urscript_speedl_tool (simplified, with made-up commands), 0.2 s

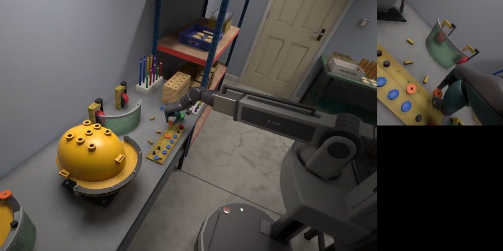R 36 710 839, 4 100 2, -97 3 26, 3, tips 16 31 122, 16 65 123, 7 32 73, -8 28 66, -17 31 57. Base. Camera 782, 12 65 75, 98 -18 0

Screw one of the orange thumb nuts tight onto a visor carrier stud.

speedl(in_tool([0.164, 0.056, -0.151, -0.01, -0.20, -0.53]), a=5)
rq_move(255)
set_thumb([0.000, 0.000, 0.000])
set_index([0.000, 0.000, 0.000])
set_middle([0.000, 0.000, 0.000])
set_ring([0.000, 0.000, 0.000])
set_little([0.000, 0.000, 0.000])
set_base([0.000, 0.000, 0.00])
